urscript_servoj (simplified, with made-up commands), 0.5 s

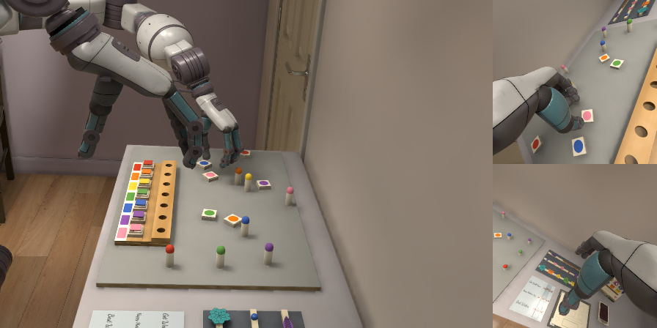R joints 42 94 14 108 90 -78 19, 616 -560 388, 0 0 -100, 100 0 0, 119, tips 21 -14 152, 30 130 154, 6 130 155. L joints 119 46 -98 107 66 -49 35, 756 74 78, -2 -1 -100, -81 58 1, 40, tips 21 -28 154, 34 -88 155, 9 -88 155. Torso joints 386. Base. Camera 691 -1272 722, 10 89 -44, 99 -7 8
right: servoj([0.7342, 1.6341, 0.2447, 1.8813, 1.5629, -1.3530, 0.3320])
right: rq_move(0)
right: set_thumb([0.021, -0.014, 0.152])
right: set_index([0.030, 0.130, 0.154])
right: set_middle([0.006, 0.130, 0.155])
left: servoj([2.0690, 0.7977, -1.7070, 1.8689, 1.1585, -0.8541, 0.6129])
left: rq_move(169)
left: set_thumb([0.021, -0.028, 0.154])
left: set_index([0.034, -0.088, 0.155])
left: set_middle([0.009, -0.088, 0.155])
set_torso([0.386])
set_base([0.000, 0.000, 0.0000])

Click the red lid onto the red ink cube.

right: servoj([0.7330, 1.6362, 0.2446, 1.8808, 1.5639, -1.3520, 0.3318])
left: servoj([2.0502, 0.8650, -1.7107, 1.7499, 1.0511, -0.8915, 0.8182])
left: set_thumb([0.021, -0.027, 0.154])
left: set_index([0.034, -0.089, 0.155])
